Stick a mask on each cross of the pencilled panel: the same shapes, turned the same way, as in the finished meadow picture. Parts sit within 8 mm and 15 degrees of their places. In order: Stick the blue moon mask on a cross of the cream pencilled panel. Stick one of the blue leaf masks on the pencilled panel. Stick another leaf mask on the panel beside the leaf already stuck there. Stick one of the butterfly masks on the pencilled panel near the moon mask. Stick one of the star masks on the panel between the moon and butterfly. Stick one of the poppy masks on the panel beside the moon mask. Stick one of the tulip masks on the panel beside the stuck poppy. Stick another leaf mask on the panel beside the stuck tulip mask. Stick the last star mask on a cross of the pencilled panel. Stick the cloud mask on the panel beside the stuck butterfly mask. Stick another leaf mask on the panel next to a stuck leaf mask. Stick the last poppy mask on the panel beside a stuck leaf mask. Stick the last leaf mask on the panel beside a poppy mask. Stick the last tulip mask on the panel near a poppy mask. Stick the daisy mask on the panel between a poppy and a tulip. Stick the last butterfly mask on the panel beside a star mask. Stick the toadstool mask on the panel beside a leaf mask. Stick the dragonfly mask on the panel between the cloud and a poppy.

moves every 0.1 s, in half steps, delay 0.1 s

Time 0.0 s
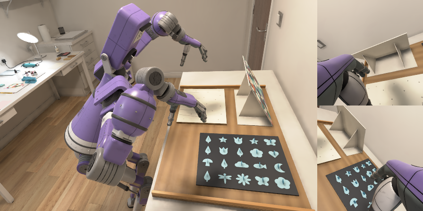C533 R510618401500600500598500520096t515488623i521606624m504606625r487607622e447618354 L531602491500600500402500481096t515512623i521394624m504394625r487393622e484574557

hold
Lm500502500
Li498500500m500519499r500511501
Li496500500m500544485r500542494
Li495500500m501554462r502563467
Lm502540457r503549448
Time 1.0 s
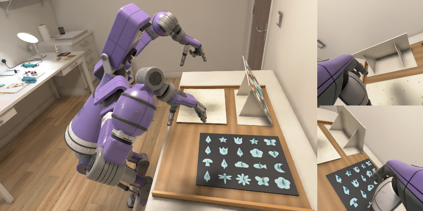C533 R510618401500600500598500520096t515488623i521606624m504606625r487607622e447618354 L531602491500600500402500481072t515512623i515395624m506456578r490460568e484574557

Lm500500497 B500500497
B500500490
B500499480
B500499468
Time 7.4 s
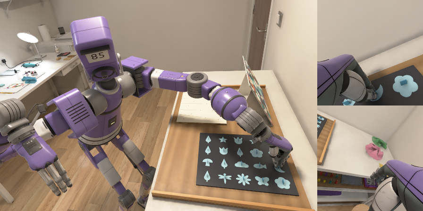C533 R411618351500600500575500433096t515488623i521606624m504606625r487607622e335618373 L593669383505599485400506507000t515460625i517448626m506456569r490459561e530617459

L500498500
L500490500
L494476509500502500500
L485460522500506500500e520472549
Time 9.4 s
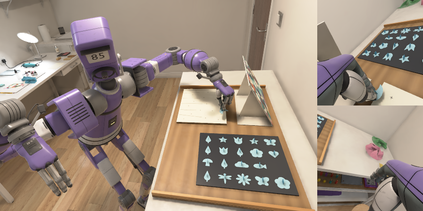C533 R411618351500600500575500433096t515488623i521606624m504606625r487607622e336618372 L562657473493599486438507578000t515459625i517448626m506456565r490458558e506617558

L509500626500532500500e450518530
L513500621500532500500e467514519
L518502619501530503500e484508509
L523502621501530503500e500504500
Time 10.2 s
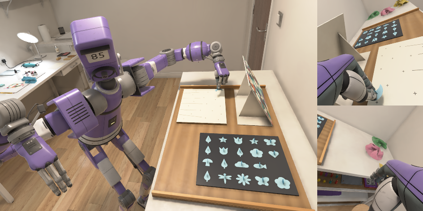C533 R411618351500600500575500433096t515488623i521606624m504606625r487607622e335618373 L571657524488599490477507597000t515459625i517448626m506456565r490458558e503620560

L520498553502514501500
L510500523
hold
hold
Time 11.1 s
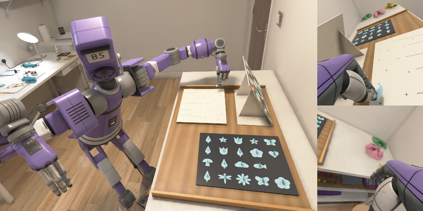C533 R411618351500600500575500433096t515488623i521606624m504606625r487607622e335618373 L573657531487599491483506598000t515459625i517448626m506456565r490458558e507618557

hold
hold
L501526503
L504548501
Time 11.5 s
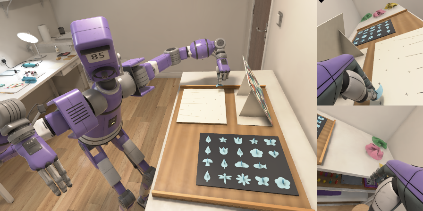C533 R411618351500600500575500433096t515488623i521606624m504606625r487607622e335618373 L573659531487599492484506598000t515459625i517448626m506456565r490458558e507618557

L504548501
L502536501
L500524500
L498514499
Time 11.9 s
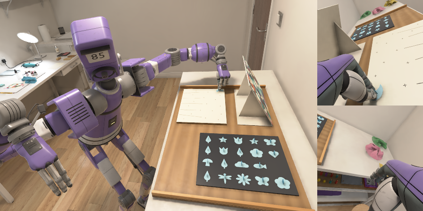C533 R411618351500600500575500433096t515488623i521606624m504606625r487607622e335618373 L574667531486599492484506598000t515459625i517448626m506456565r490458558e508618557

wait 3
Lt501495498i500503499
L500502500t499500500i500499500
L500500500t500501500
Lt500501500i500498500
L499502502t500501500i499497501
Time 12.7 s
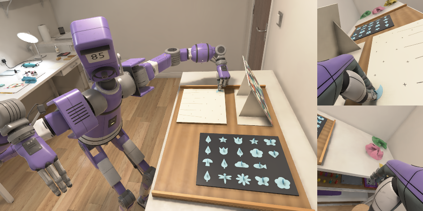C533 R411618351500600500575500433096t515488623i521606624m504606625r487607622e335618373 L574667531487599491484506598000t515461626i517448626m506456565r490458558e508618557

L499500502t500502500i499495501
L499494502t500507499i498486500m500501503r500501503
L500486500t501508499i499486498m500501506r500501505
L500472500i499491498m500500503r500501506
L498460495500498500500t500503500i500499500m500500502
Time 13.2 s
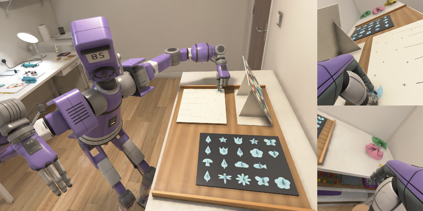C533 R411618351500600500575500433096t515488623i521606624m504606625r487607622e335618373 L574665531486599492483506598007t515468625i515436625m506457570r490459562e507618557

L489462474500492500500m500500502r500500503
L480470447500484500500i500503500e466516521
L469480415502472501500t500499500m500500502e454518529
L465490392500464500500m500500502e455510527
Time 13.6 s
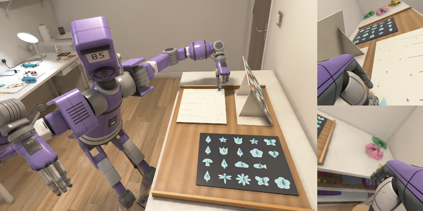C533 R411618351500600500575500433096t515488623i521606624m504606625r487607622e335618373 L571658526487599491477506597008t515470625i515436626m506457571r490460566e503619560

L461496380499462502500m500500502e462504521
L465498377497462501500m500500502e479500511
L471502372498460499500e497492503
L476502375498460499500e516486491
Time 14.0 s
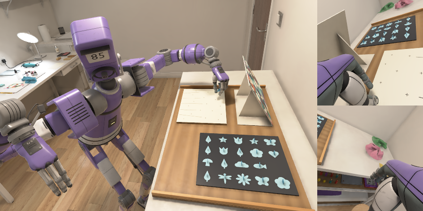C533 R411618351500600500575500433096t515488623i521606624m504606625r487607622e335618373 L564657501490599489452505587007t515469625i515437625m507457574r490460566e496621564

L481502374499460502500e540484479
L485500374499460502500e560482463
L490500372498460499500
L494500369498458499500
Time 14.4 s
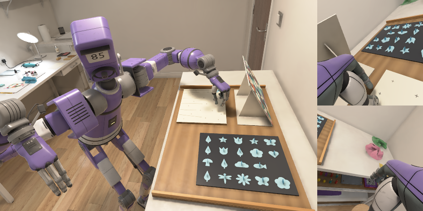C533 R411618351500600499575500433096t515488623i521606624m504606625r487607622e335618373 L559657470494599486426505567007t515469625i515437625m507457574r490460566e509616556

L500500373498458499500
L506500369498458499500
L511500369500460500500e593480367
L514500370500460500500
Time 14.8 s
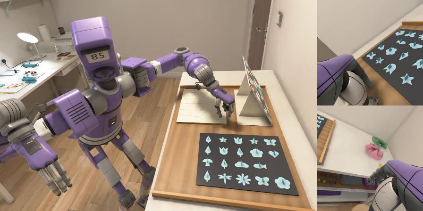C533 R411618351500600499575500433096t515488623i521606624m504606625r487607622e335618373 L559657442498599484410505543007t515469625i515437625m507457574r490460566e529613532

L521500375501460498500
L522504378501460498500
L521508398499468497500
L517510425498476499500
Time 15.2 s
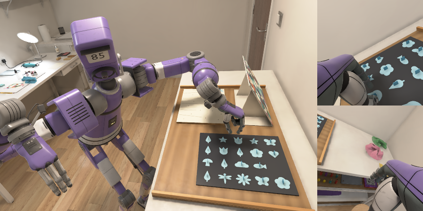C533 R411618351500600499575500433096t515488623i521606624m504606625r487607622e335618373 L563657416503599485401506515007t515469625i515437625m507457574r490460566e538612500

L510508463
L503502488500496500500
hold
L500500500
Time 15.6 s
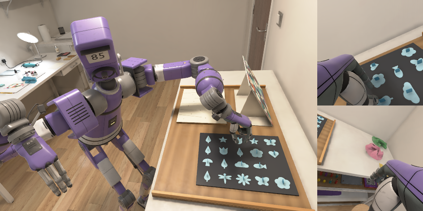C533 R411618351500600499575500433096t515488623i521606624m504606625r487607622e335618373 L565659408504599485400506507007t515469625i515437625m507457574r490460566e538612494

L500504500t500496500i500502500e499492502
L499524497t500494500i500505500
L500544494t500494500
L500548494t500494500i501505500
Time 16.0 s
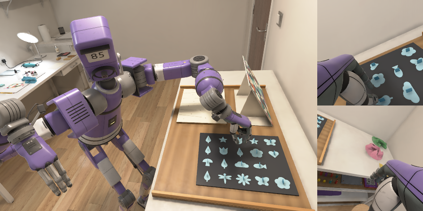C533 R410618351500600500575500433096t515488623i521606624m504606625r487607622e335617373 L565662408504599485400506508001t515465625i516440626m507457574r490460566e538613493

L500534496t500495500i501505500
L499522497t500494500i501505500
L501512498t500498500i500505500
Lt500495498i500502499
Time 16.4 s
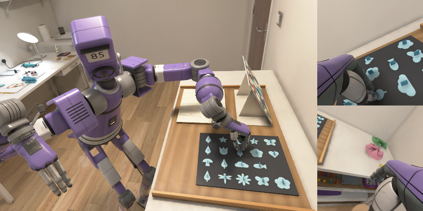C533 R411618351500600500575500433096t515488623i521606624m504606625r487607622e335617373 L565668407504599485400506508000t515461625i517445626m507457574r490460566e538616492

L502504501t501491497i501505498m500500497r500500498
Li501505497r500500497
Lt501490498i501505498m500500497r500500497
Lt501491498i500503499m500500497r500500497
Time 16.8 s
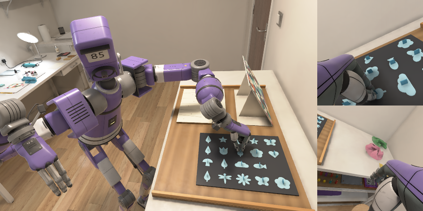C533 R411618351500600500575500433096t515488623i521606624m504606625r487607622e335617373 L565669407504599485400506508000t514460625i517449625m507457572r490460563e538616492

Lm500500497
Lr500499498
L500500500t502492498
L500494500
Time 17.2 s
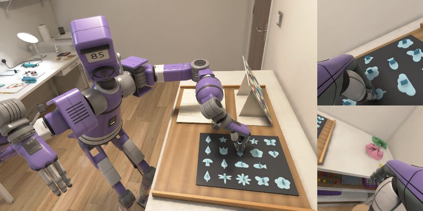C533 R411618351500600500575500433096t515488623i521606624m504606625r487607622e335617373 L565669407504599485400506508000t514460625i517448626m507457568r490459560e538616492

L499484502
L496466516500502500500
L492452536500506500500
L487450570500514500500
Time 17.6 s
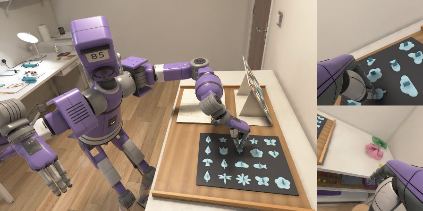C533 R411618351500600500575500433096t515488623i521606624m504606625r487607622e335617373 L564663411504599485401506510000t514460626i517448626m507457568r490459560e538613497

L482460600500520500500e484482623
L477476620500522500500
L474492625500524500500
L475500623499524502500
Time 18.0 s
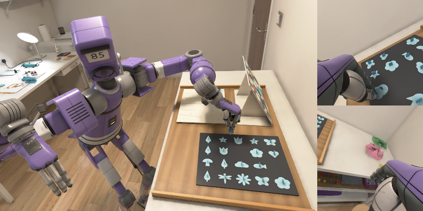C533 R411618351500600500575500433096t515488623i521606624m504606625r487607622e335618373 L560657431503599484403507523000t514460626i517448626m507457568r490459560e535612517

L476502626501524503500t503490497
L474502625501524503500i501504498m500499499r500500499
L474502625499524502500t503489497i501505498m500499498
L476500628500526500500r500500499e378520607
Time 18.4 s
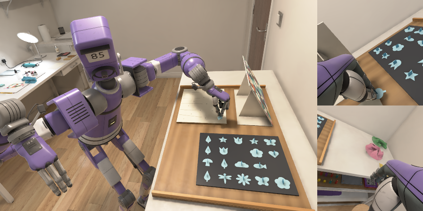C533 R411618351500600500575500433096t515488623i521606624m504606625r487607622e335618373 L555657461499599484409506542000t514459625i517448626m507456567r490459560e512615553

L476498626500524500500m500500498r500499499e374524586
L475500623499524502500e377526568
L475500623501524503500e381520552
L477502624502524501500e389520536
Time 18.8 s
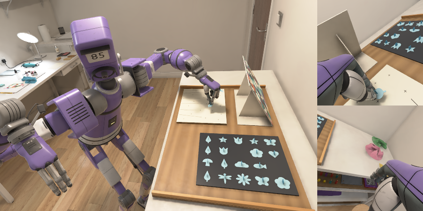C533 R411618351500600500575500433096t515488623i521606624m504606625r487607622e335618373 L550657485497599484417506555000t514459626i517448626m507456566r490458559e492619566

L477502624500526500500e403524522
L476502626500526500500e416528512
L477498624502526501500e438522506
L476500626502526501500e454516501
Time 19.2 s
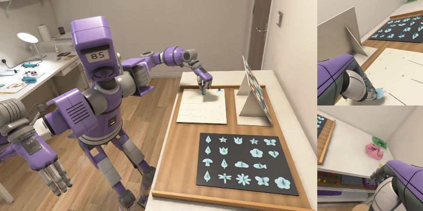C533 R411618351500600500575500433096t515488623i521606624m504606625r487607622e335617373 L544657515494599485430507571000t514459626i517448626m507456565r490458559e466626572

L476500622502524501500e466518499
L480500600502520501500
L485500578502516501500
L493500540
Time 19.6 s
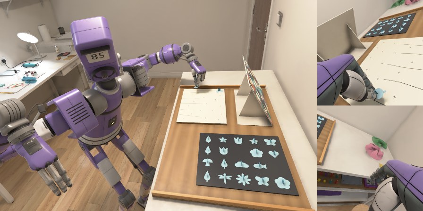C533 R411618351500600500575500433096t515488623i521606624m504606625r487607622e335618373 L540657536492599485440507580000t514459626i517448626m507456565r490458559e461628572

L499500513t503490497i501504499
L502500501502502501500t502492497i500503499m500500501r500501500
L500500500m500500502r500501501
Lt502493498
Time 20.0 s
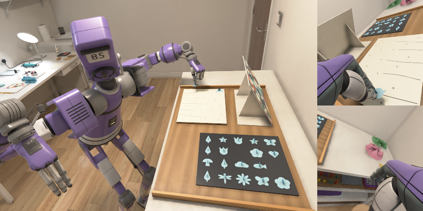C533 R411618351500600500575500433096t515488623i521606624m504606625r487607622e335618373 L540657539492599486442506581000t515459625i517447626m507456566r490458559e461628572

Lr500500501
hold
L500514500500496500500
L501536503502490501500
